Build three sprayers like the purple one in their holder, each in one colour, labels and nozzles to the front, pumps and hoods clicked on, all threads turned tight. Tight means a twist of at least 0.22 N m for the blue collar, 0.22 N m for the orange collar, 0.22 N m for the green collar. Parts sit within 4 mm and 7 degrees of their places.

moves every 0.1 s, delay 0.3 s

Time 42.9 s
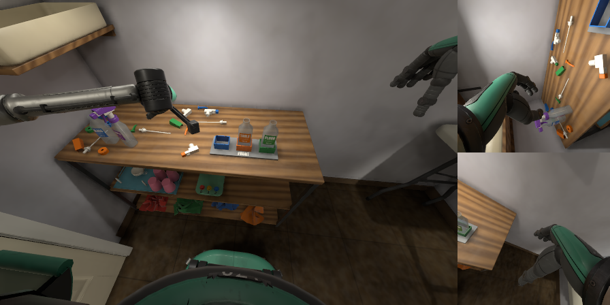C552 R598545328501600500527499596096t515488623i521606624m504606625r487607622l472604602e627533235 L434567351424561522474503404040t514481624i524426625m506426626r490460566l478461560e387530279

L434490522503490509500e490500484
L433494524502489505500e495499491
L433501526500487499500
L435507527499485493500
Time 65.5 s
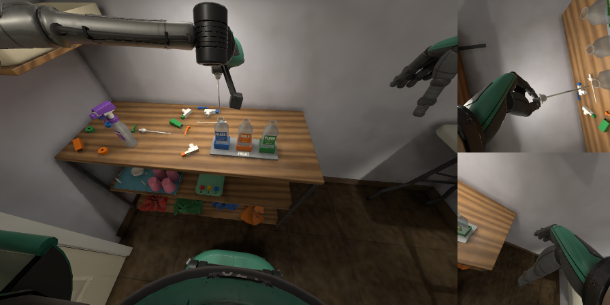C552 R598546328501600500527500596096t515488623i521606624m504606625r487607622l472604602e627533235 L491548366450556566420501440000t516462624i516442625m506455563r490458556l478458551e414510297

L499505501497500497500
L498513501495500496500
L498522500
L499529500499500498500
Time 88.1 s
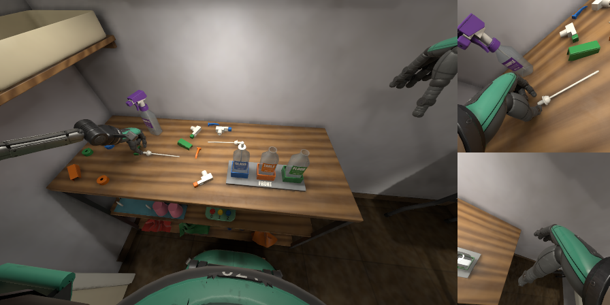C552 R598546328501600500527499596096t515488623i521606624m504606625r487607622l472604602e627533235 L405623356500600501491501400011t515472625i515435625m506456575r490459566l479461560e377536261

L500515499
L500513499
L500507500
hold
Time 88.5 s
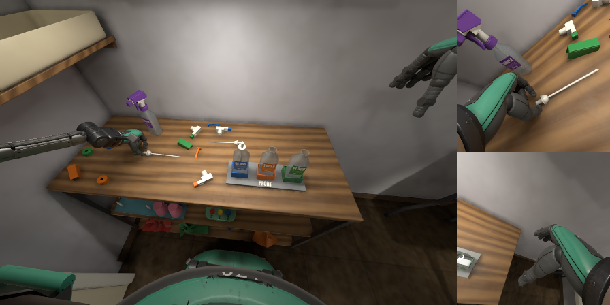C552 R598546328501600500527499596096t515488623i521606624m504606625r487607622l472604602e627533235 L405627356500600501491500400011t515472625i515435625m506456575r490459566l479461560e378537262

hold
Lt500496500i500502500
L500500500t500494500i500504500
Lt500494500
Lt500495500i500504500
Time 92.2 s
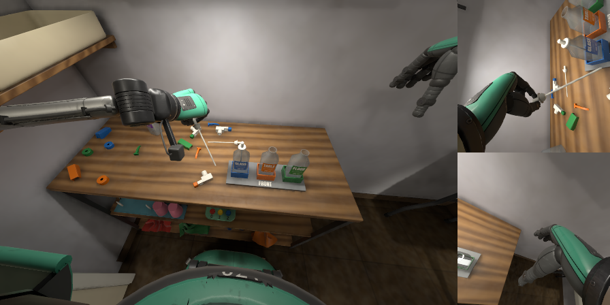C552 R598546328501600500527499596096t515488623i521606624m504606625r487607622l472604602e627533235 L479570341475577559413508452000t515462624i516442625m507455562r490457556l478459551e390527282

L564475484517514506500e555486532
L564476484517514505500e556485526
L565477484518515504500
L565480484519515504500
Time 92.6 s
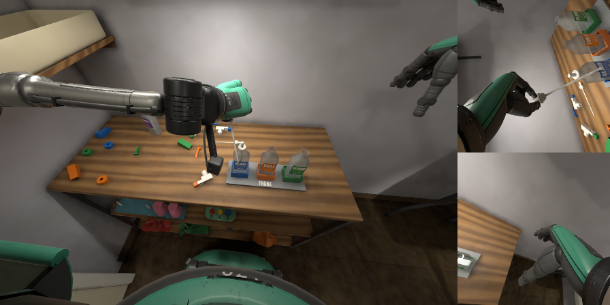C552 R598545328501600500527499596096t515488623i521606624m504606625r487607622l472604602e627533235 L505558335479559578404505471000t515462624i516442625m507455562r490457556l478459551e410521298

L565483484520516502500e553493511
L564486485520518501500e548494506
L557494487518518500500t502489496i501510497
L546502490516517499500
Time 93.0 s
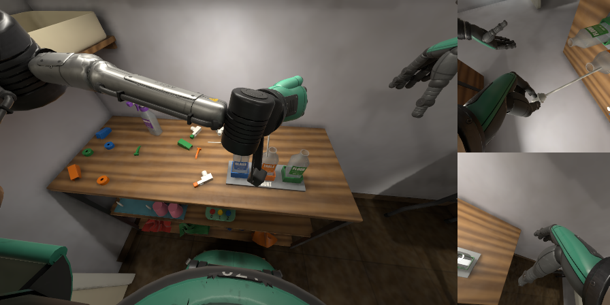C552 R598546328501600500527500596096t515488623i521606624m504606625r487607622l472604602e627533235 L532549330493536593400503492000t515462624i516442625m507455562r490457556l478459551e433517305

L529512493513514500500
L515517497509511500500
L505514500505506500500
L501506501502503500500
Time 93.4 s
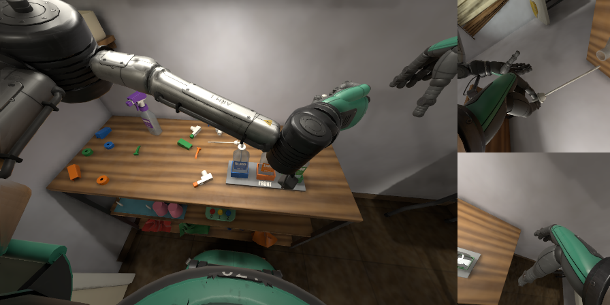C552 R598546328501600500527499596096t515488623i521606624m504606625r487607622l472604602e627533235 L555546325516513598401502515000t516462624i516442625m507455562r490457556l478459551e446519307

hold
hold
L499506499e501499500
L499514499
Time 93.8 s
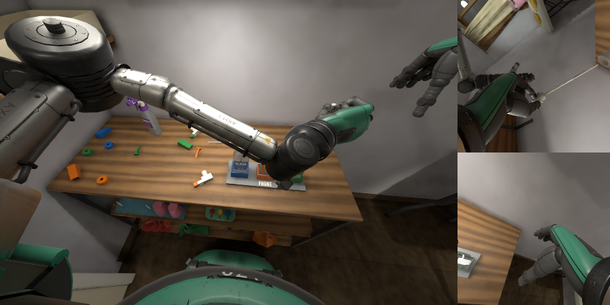C552 R598546328501600500527499596096t515488623i521606624m504606625r487607622l472604602e627533235 L558550324523506597403500523000t516461624i516442625m507455562r490457556l478459551e446521307

L500523499
L500530500
L500539500e507524501
L500546500e508527500
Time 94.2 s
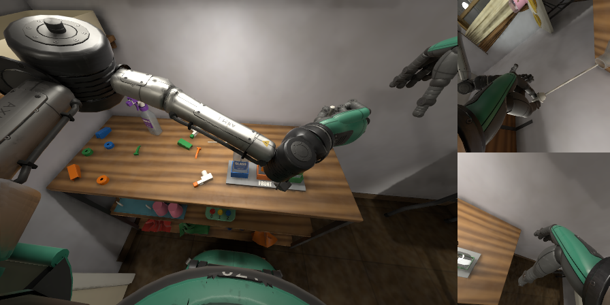C552 R598546328501600500527499596096t515488623i521606624m504606625r487607622l472604602e627533235 L558554324523506597403501523000t516461624i516442625m507455562r490457556l478459551e447524307

L500549500e505537498
L500547500e501542496
L500538499t501490497i502512496e500535495
L500527499e499527495
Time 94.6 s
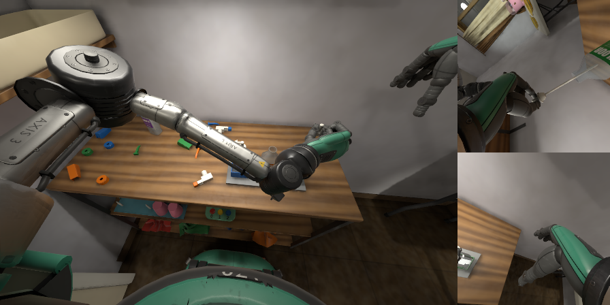C552 R598545328501600500527499596096t515488623i521606624m504606625r487607622l472604602e627533235 L558570324523506597403501523000t516461624i516442625m507455562r490457556l478459551e449535307

L500518499e497521496
L500514500e497518496
L500507500
hold
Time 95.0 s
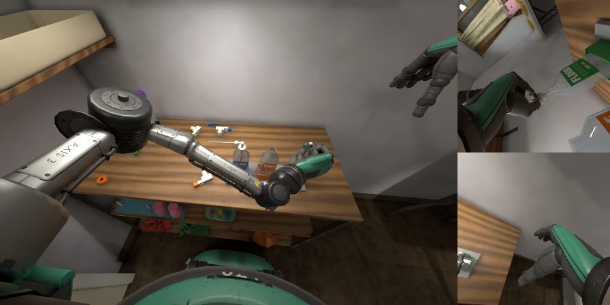C552 R598546328501600500527499596096t515488623i521606624m504606625r487607622l472604602e627533235 L558585324523506597403501523000t516462624i516442625m507455562r490457556l478459551e449548305

hold
hold
Lt501494498i501506498
Lt500499500i500501500
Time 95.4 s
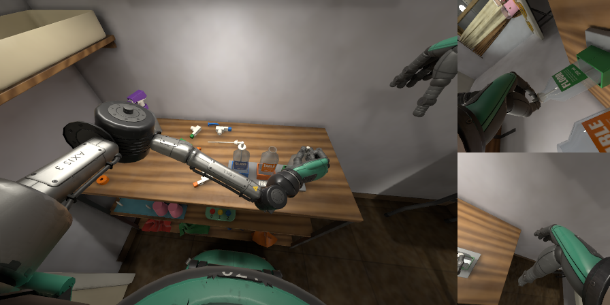C552 R598546328501600500527499596096t515488623i521606624m504606625r487607622l472604602e627533235 L558587324523506597403501523000t516462624i516442625m507455562r490457556l478459551e449550304

L500500500t500501500i500499500
Lt500502500i500498500
Lt500502500i500498500
Lt500503500i499497500
Lt500508500i499494500m500501504r500502504l500500502
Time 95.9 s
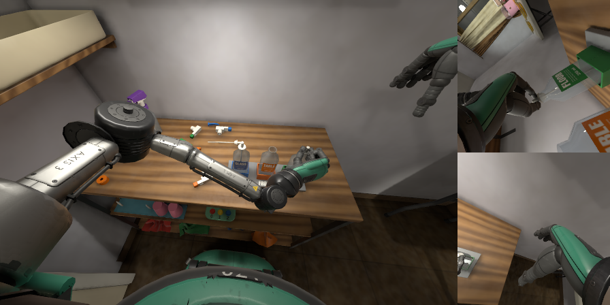C552 R598546328501600500527499596096t515488623i521606624m504606625r487607622l472604602e627533235 L558587324523506597403501523001t515464625i516441626m507455562r490457556l478459551e449550304

Lt500507500m500500505l500501503
Lm500503506r500502507l501502506
Li500499500m500501506r500500504l500501504
Lm500499504r500500504l500500503
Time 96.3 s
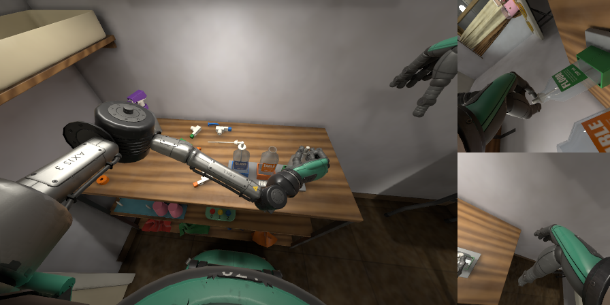C552 R598546328501600500527499596096t515488623i521606624m504606625r487607622l472604602e627533235 L559587324523506597403501523010t515470625i515435626m507455565r490458558l478459552e449550304

Lm499499504r500500502l500500502
Lr500500502
Lr500500502l500500502
Lm500500502
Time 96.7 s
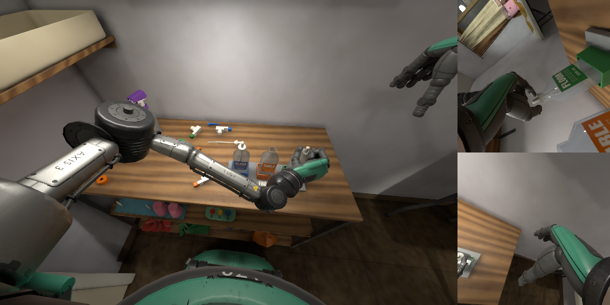C552 R598546328501600500527499596096t515488623i521606624m504606625r487607622l472604602e627533235 L559587324523506597403501523012t515472625i515434626m507456571r490459563l478460557e449550304

Lr500501501l501500501
Lr500501501
L498495494m500500501
L496486483l500501501
L492477475499499500500
L489472471498497500500
